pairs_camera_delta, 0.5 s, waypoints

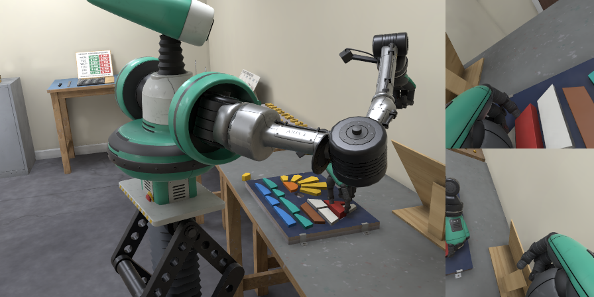R 417 -74 1103, 6 94 32, 52 -30 80, 27, tips 15 18 125, 15 76 126, 7 44 74, -10 40 66, -21 39 60. L 369 181 1384, 5 96 27, -45 -22 86, 35, tips 14 -13 125, 15 -81 126, 6 -44 68, -10 -42 60, -21 -40 55. Base. Camera 1522, -5 -95 -32

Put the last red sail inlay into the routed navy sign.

R: position x=+0 y=+0 z=+0 grip=+1 thumb thumb_x=+0 thumb_y=+0 thumb_z=+0 middle middle_x=+0 middle_y=+0 middle_z=+0 ring ring_x=+0 ring_y=+0 ring_z=+0 little little_x=+0 little_y=+0 little_z=+0 | L: position x=+0 y=+4 z=+1 grip=-15 thumb thumb_x=+0 thumb_y=-2 thumb_z=+0 index index_x=+0 index_y=+2 index_z=+0 middle middle_x=+0 middle_y=+0 middle_z=+1 ring ring_x=+0 ring_y=+0 ring_z=+0 little little_x=+0 little_y=+0 little_z=+0 | base forward=+0 left=+0 turn_left=+0.0
